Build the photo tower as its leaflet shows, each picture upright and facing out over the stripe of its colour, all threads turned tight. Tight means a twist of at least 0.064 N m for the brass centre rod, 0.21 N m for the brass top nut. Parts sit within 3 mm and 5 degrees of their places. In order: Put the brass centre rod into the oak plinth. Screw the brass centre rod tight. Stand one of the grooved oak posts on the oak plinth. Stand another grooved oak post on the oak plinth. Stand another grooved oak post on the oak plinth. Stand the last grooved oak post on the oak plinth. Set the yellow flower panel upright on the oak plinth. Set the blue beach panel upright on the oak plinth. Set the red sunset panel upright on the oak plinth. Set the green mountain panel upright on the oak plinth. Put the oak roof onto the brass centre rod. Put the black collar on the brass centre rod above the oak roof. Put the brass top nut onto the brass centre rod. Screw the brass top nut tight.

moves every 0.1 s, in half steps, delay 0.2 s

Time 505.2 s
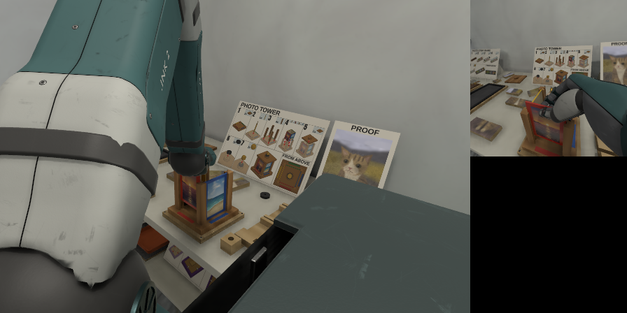C523 R474590432454569556570490571000t515539625i521553625m505552625e477481341

R500524500
hold
R502502499
hold
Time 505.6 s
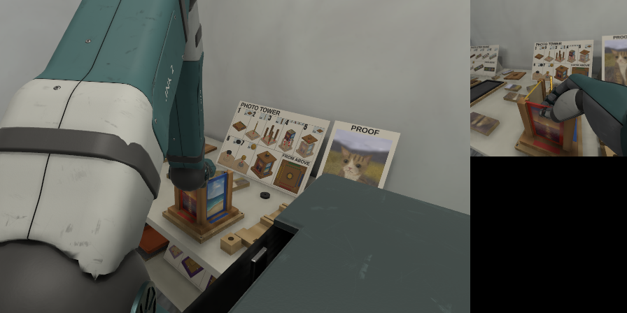C523 R474596432454569556570490571000t515539625i521553625m505552625e477485345

hold
Rt499511496i500494498m500494497
Rt500504499i500498499m500498499
Rt500499500i500501500m500501500
Rt500497500i500503500m500503500
Rt500495500i500505500m500505500
Rt499492499i500509500m500510500
Rt500494499i500506500m500507500
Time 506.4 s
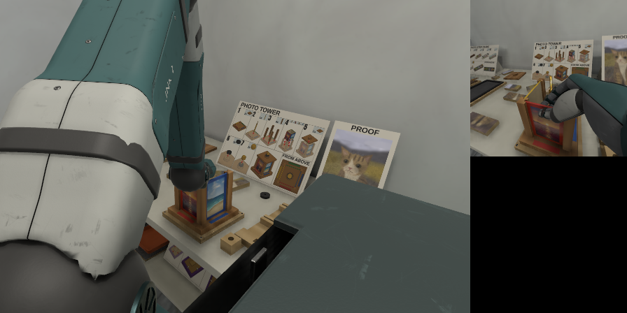C523 R474596432454569556570490571004t515537625i521556625m505555625e477485345

Rt500497500
R500496500
R500478500
R504460499t500497500i500503500m499503500
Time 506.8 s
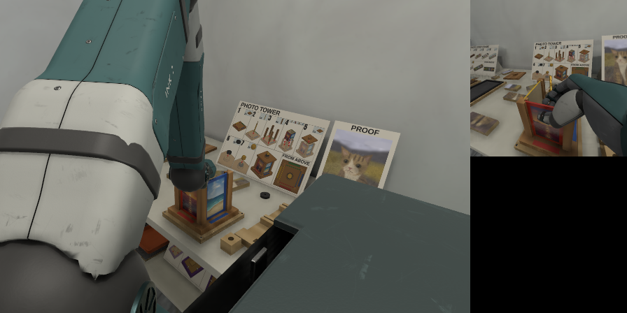C523 R474596432454569556570490571017t515530624i521562625m505562625e478485345

R522446495498500494500
R546444492496502487500
R574464487492502482500t500499500
R597488482488504476500
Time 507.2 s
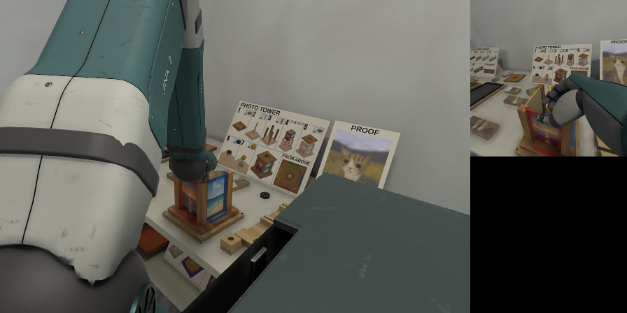C523 R479586431457572555570488570022t515528625i521565625m504565625e479477338

R607500481487504473500
R610504482487502473500
R612504481485502473500
R613506481484502476500
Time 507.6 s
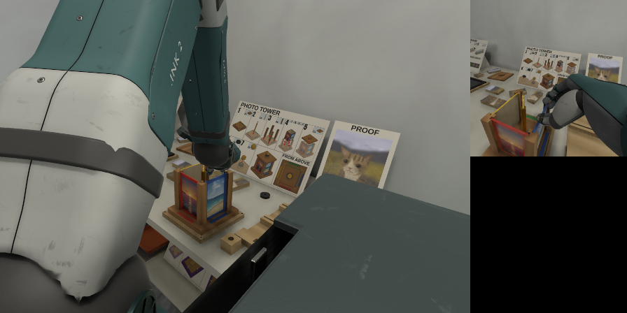C523 R497585428470581550569482570023t515528625i521565625m504565625e486475334

R613506481484502476500
R611506479482500476500
R611504479482500476500
R613506479483500478500
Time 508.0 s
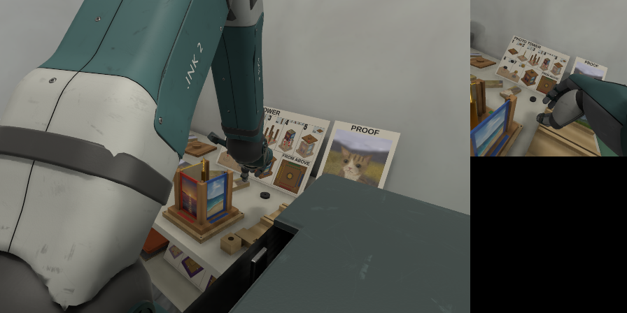C523 R521587424486590541566477572023t515528625i521565625m504565625e494476332

R613506479481498479500
R613506481479498479500
R613506481479496481500
R613506479479496481500
